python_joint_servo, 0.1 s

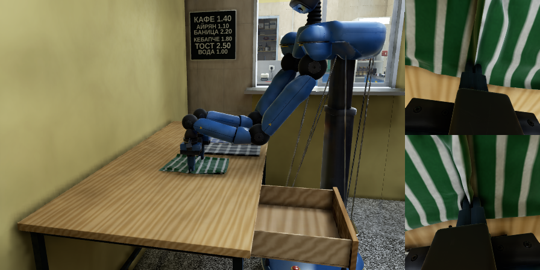R joints -21 29 76 0 -105 -60, 571 -31 816, 0 0 -100, 99 -17 0, 4. L joints -6 30 76 0 -106 -94, 603 158 822, -1 0 -100, -98 18 1, 2. Torso joints 627. Base. Camera 447 1634 1359, 7 -97 -25, -100 -6 -2
right.servo_j([-0.359, 0.507, 1.331, 0.003, -1.837, -1.042])
right.gripper.move(0.004)
left.servo_j([-0.111, 0.518, 1.331, 0.000, -1.854, -1.637])
left.gripper.move(0.002)
torso.move(0.627)
base.move(0.000, 0.000, 0.000)

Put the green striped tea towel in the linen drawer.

right.gripper.move(0.003)
left.servo_j([-0.114, 0.519, 1.330, 0.000, -1.855, -1.634])
left.gripper.move(0.042)
